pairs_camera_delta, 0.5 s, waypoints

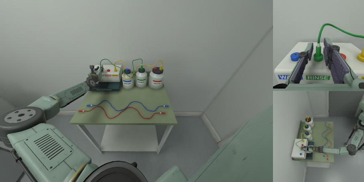R -321 -203 799, 0 -66 75, 100 -1 -1, 26. Base. Head -30 41. Camera 556, 0 -75 -66

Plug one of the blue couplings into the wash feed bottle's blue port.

position x=+74 y=+63 z=-92 rotation rx=-10.5 ry=-21.7 rz=-23.1 | base forward=+0 left=+0 turn_left=+0.0
